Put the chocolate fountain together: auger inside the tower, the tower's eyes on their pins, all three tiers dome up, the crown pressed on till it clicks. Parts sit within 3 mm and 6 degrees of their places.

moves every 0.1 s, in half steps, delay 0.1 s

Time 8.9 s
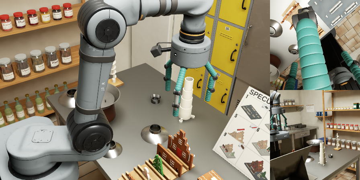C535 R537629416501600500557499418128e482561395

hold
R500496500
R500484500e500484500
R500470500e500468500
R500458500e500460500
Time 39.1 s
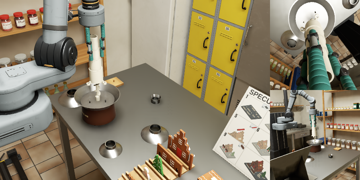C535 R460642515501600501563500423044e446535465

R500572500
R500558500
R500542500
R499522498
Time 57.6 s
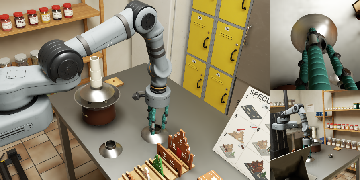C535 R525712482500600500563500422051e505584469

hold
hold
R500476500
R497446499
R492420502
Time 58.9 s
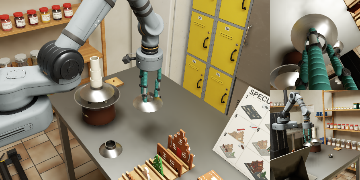C535 R515669487501600501563500422050e484550461

R445418528
R439422531
R436424532
R432428534
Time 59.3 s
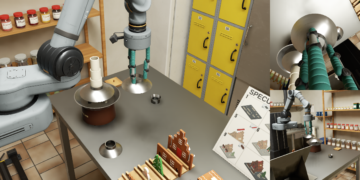C535 R502651493501600501563500422050e470540458

R430432535
R427436536
R423440538
R417448541
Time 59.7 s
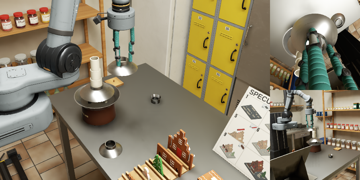C535 R487635501501600501563500422050e457535456

R416456541
R416472543
R421490539
R439516531
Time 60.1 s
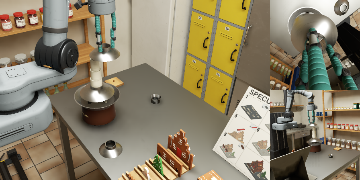C535 R469626510501600500563500422050e447533457

R462538518
R484548508
R496544502
R500528500
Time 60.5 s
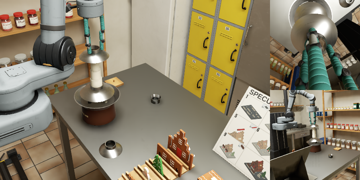C535 R459634514500600500563500422050e445534464

R500512500
R500504500
R500502500
R502502499
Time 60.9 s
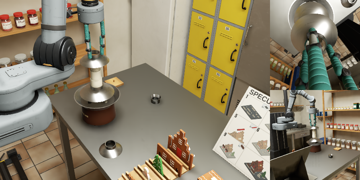C535 R459637515500600501563500422050e445534464

hold
hold
hold
R500502500
R500508500
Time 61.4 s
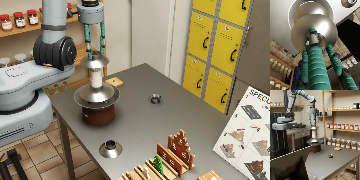C535 R459637514500600500563500422050e445534464

R500520500
R500532500
R500544500499500498500
R500548500
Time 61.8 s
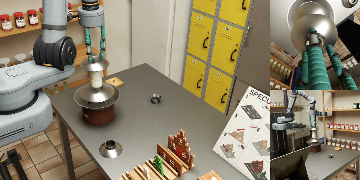C535 R460643515500600500563500422050e446536468

R500540500
R500528500
R502514499
hold
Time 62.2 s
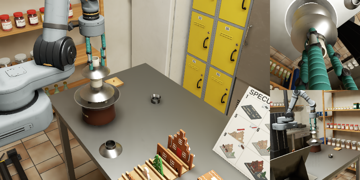C535 R459651515501600500563499422050e447537472

hold
hold
R497500499
R497502499
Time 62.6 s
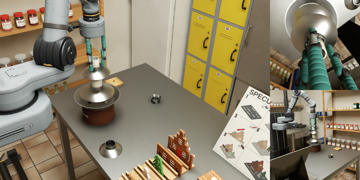C535 R460651514501600500563500422050e447537472

R498506501
R500510500
R500514500
R500512500
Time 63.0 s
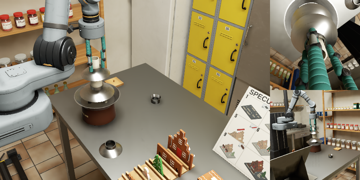C535 R459653514501600500563499422050e447538473

R500506500
hold
hold
R500520500
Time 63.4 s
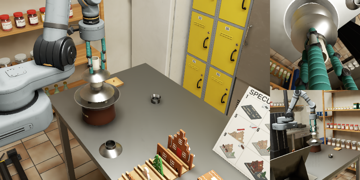C535 R459654514501600500563500422050e448538474

R500538500
R500542500
R502534499
R502520499
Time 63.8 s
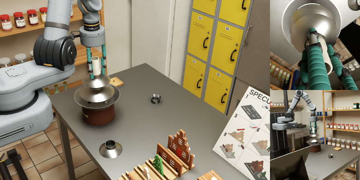C535 R459662515501600500563499422050e449541479

R500510500500500500517
hold
hold
R500500500
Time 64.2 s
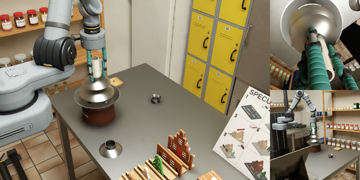C535 R459664515500600500563499422062e450542481

hold
hold
R500496500
R500474500
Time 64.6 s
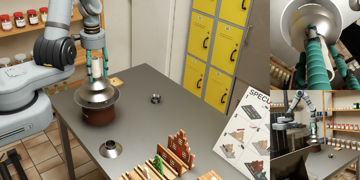C535 R459664514501600500563499422068e449542481

R500446500
R499420498
R499406498
R498414501
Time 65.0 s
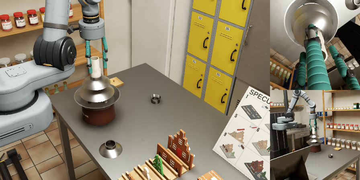C535 R459650514501600500563500422068e447538473

R500432500
R506448489
R511462471498500501503
R520484442
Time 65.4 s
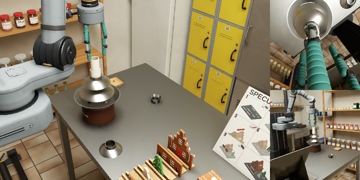C535 R460636513501600500563500422068e445534463

R527506417500500500504
R530528409e517494437
R531542410
R531554415
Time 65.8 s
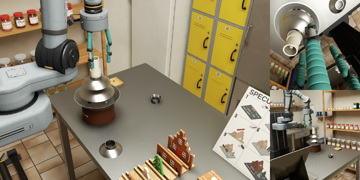C535 R466639495501600501563500422072e446532450

R525562422
R524568427e540508490
R523574430498500501504e552516498
R522580434e556524511
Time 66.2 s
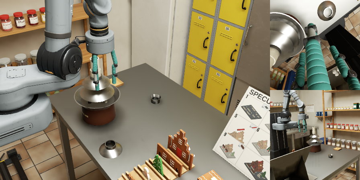C535 R472656476500600500563500423074e456534446

R520584442500500500504e557536522
R515590451e556548529
R515592460e553564528
R513594467
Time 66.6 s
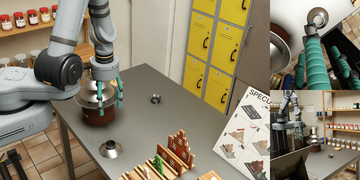C535 R476676465500600499563499423078e468545452

R512594473
R508596483
R504596489502500499503
R501578493
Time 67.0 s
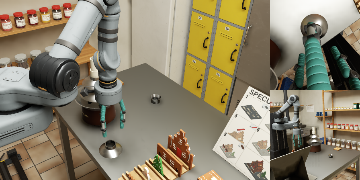C535 R477695460499600499563500423078e477559460

R500554496
R502528499
R500508500
hold
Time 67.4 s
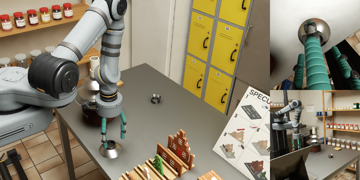C535 R477705460500600500563500422081e481573466

hold
R500500500
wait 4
R497512499500500500497
R496526497500500500491
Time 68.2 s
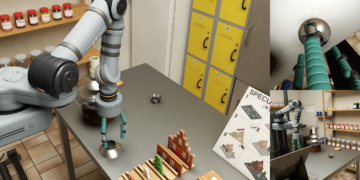C535 R477705460500600500563500422081e481572466

R497524499
R499516498500500500491
R500512500
R500512500500500500492
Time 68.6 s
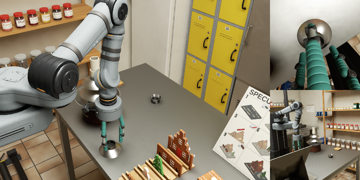C535 R477710459500600500563500422065e482578468

R500510500
R500510500500500500460
R500508500500500500460
R500506500500500500460
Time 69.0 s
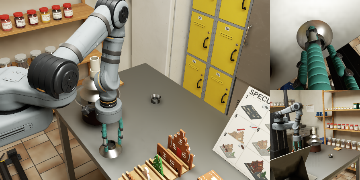C535 R477713459500600500563500422057e482580468

R500502500500500500460
R500502500500500500460
R500502500500500500460
R500502500500500500490
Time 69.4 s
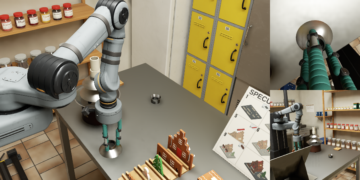C535 R477713459500600500563500422044e482581469

R500496500500500500490
R500476500500500500490
R499448503e482444475
R497420504
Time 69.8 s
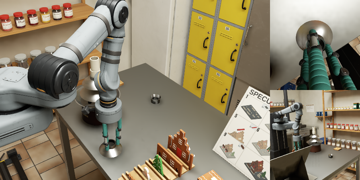C535 R477709459500600500563500422043e480574466

R495404504e460402437
R495400509e448402421
R493398514e445412420
R493398519e451422432
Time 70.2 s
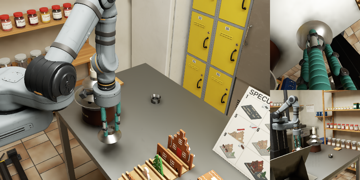C535 R476688461500600500563500422043e470553451

R492400526e454430440
R491404533
R488406536
R485408544
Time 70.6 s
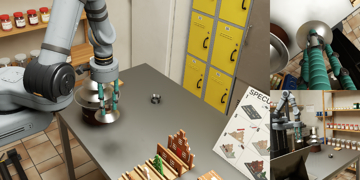C535 R475669466500600500563500422043e462542441

R484410551
R482414557
R480418562
R479424569
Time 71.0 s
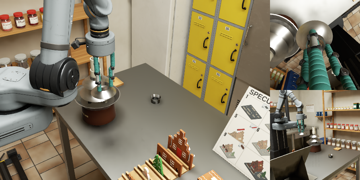C535 R471648476500600500563500422043e455535435

R478432576501500502500
R477440583
R472448588
R471464593
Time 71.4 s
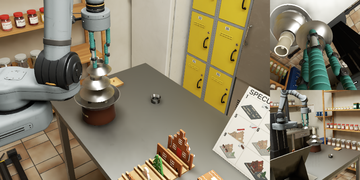C535 R466631495499600500563501422043e453534443

R471482593
R478508576
R485530553
R492540526
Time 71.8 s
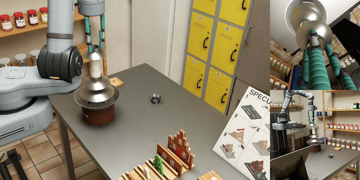C535 R460630512500600499563500422043e452538458

R499540507
R500528500
R500514500
R500506500
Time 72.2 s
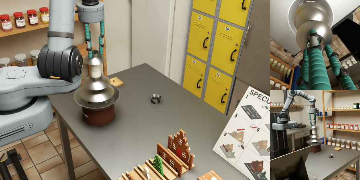C535 R459637514500600500563501422043e452539460

R500504500
hold
hold
hold
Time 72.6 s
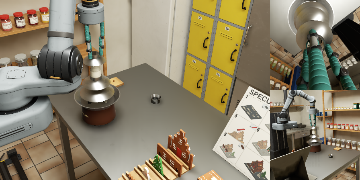C535 R459638514500600500563501422043e452540460

R502502499497500499500
R503504501496500497500
R501508502
R500512500
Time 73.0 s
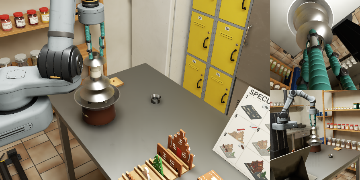C535 R460638515501600499563499422043e452540461

R499514498
R500512500
R500508500
hold
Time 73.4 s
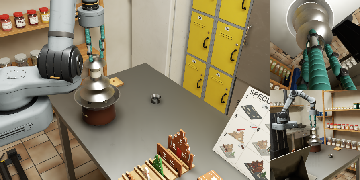C535 R460641514501600499563499422043e452541463

hold
hold
R500522500
R500546500
R501554502
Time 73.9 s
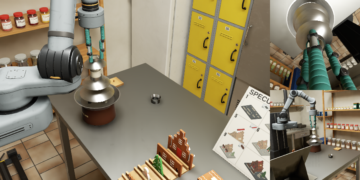C535 R459643514501600499563499422043e452541463

R500544500
R500526500
R500512500500500500518
R500504500
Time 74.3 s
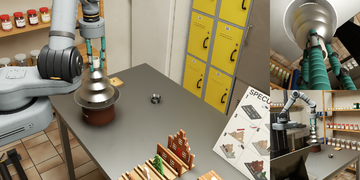C535 R460653515501600499563499422044e453545468

hold
hold
hold
hold
